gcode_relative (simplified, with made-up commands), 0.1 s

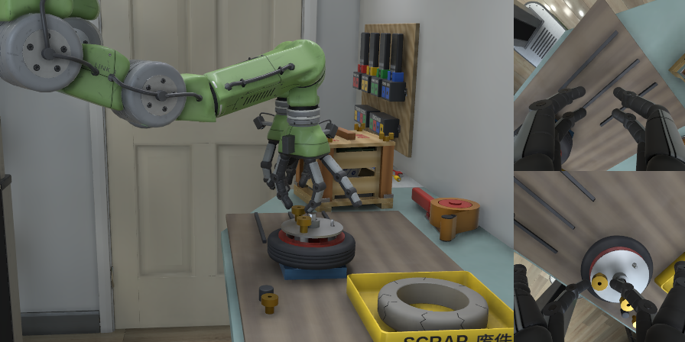R 491 41 126, 5 5 -100, 65 -76 0, 126, tips 19 -102 129, 18 103 128, -18 24 146, -18 -24 147. L 487 227 118, 0 0 -100, 72 69 0, 40, tips 18 28 147, 18 -28 146, -18 -28 146, -18 28 146. Base. Camera 275 -1089 442, 11 97 -22, 99 -11 1

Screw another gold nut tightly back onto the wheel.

T2 G91 G1 X0.0 Y0.0 Z0.0 A0.0 B0.0 C0.0 S39.4
